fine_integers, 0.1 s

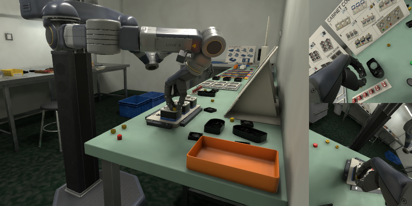R 512 -142 70, 1 0 -100, -96 30 -1, 8, tips 15 35 124, 24 58 125, 7 58 124, -10 40 63, -21 39 56. L 452 407 99, 0 0 -100, -100 0 0, 23, tips 15 -28 124, 24 -66 126, 6 -66 126, -10 -40 66, -21 -39 59. Base. Camera 775 -791 267, -45 85 -26, 88 47 0
51208,-14164,6994,-18638,25267,-113,816,1534,3459,12380,2387,5770,12468,650,5780,12426,-985,4028,6301,-2057,3880,5643,45208,40718,9863,-22137,22230,-1,2316,1537,-2794,12430,2364,-6605,12581,596,-6614,12570,-1006,-3986,6619,-2113,-3939,5947,0,0,0

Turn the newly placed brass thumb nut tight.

51116,-14228,6991,-12600,28705,-60,0,1621,4243,12194,2285,5320,12368,597,5572,12352,-990,4037,6071,-2030,3901,5435,45181,40710,9881,-22125,22219,13,2259,1614,-2860,12387,2362,-6611,12579,593,-6607,12573,-1013,-3977,6619,-2080,-3943,5952,-10,11,1
